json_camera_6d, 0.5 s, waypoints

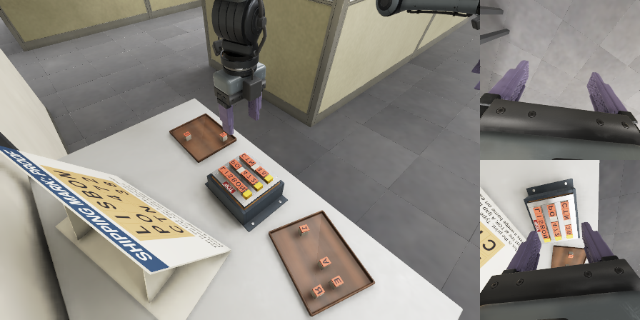R 3 -90 533, 2 67 74, 77 -49 42, 66. L 671 -230 653, 2 67 74, 50 -65 57, 94. Camera 561, -2 -67 -74
{"right": {"position": [0.003, -0.090, 0.533], "rotation": [-0.641, -0.561, 0.524, 0.767, -0.489, 0.415], "gripper": 0.066}, "left": {"position": [0.671, -0.230, 0.653], "rotation": [-0.867, -0.359, 0.344, 0.497, -0.651, 0.573], "gripper": 0.094}}

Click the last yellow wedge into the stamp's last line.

{"right": {"position": [0.000, -0.091, 0.533], "rotation": [-0.641, -0.562, 0.523, 0.768, -0.489, 0.415], "gripper": 0.070}, "left": {"position": [0.671, -0.230, 0.653], "rotation": [-0.867, -0.359, 0.344, 0.497, -0.652, 0.573], "gripper": 0.094}}
